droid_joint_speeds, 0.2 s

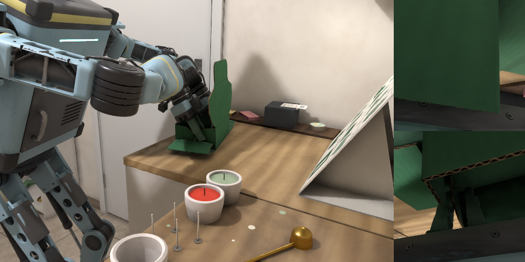R joints 99 -2 -92 93 45 -92 101, 476 102 892, 51 1 -86, 7 100 6, 18. L joints 80 65 -76 124 35 -64 64, 508 284 872, 62 -5 -79, 8 100 0, 2. Torso joints 432. Base. Camera 678 -758 1185, -24 92 -30, 97 25 1

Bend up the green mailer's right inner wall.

[0.03, -0.08, -0.11, -0.05, -0.04, -0.16, -0.03, 0.89, 0.01, 0.00, 0.00, 0.01, 0.01, -0.01, -0.01, 1.00, -0.001, 0.000, 0.000, 0.00]
